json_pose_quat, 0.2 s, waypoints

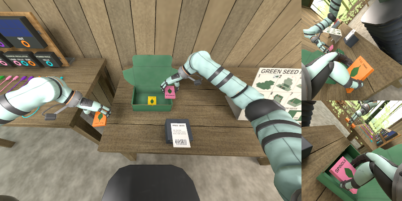R 536 -105 140, -1 0 -100, 3 100 0, 51, tips 13 6 105, 17 70 105, 3 71 105. L 376 234 143, 0 0 -100, -9 100 1, 52, tips 13 -7 105, 18 -71 105, 4 -72 105. Base. Head 0 44. Camera 153 1 557, 60 0 -80, 0 -100 0
{"right": {"position": [0.536, -0.105, 0.140], "rotation": [0.003, -0.017, -1.000, 0.000], "gripper": 0.051, "thumb": [0.013, 0.006, 0.105], "index": [0.017, 0.070, 0.105], "middle": [0.003, 0.071, 0.105]}, "left": {"position": [0.376, 0.234, 0.143], "rotation": [0.002, 0.044, -0.999, -0.002], "gripper": 0.052, "thumb": [0.013, -0.007, 0.105], "index": [0.018, -0.071, 0.105], "middle": [0.004, -0.072, 0.105]}, "base": [0.000, 0.000, 0.000], "head": [0.001, 0.769]}

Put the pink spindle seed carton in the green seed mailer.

{"right": {"position": [0.547, -0.059, 0.139], "rotation": [0.002, -0.010, -1.000, 0.000], "gripper": 0.037, "thumb": [0.014, 0.015, 0.105], "index": [0.017, 0.065, 0.105], "middle": [0.003, 0.067, 0.105]}, "left": {"position": [0.376, 0.235, 0.143], "gripper": 0.036, "thumb": [0.013, -0.015, 0.105], "index": [0.018, -0.067, 0.105], "middle": [0.004, -0.068, 0.105]}}
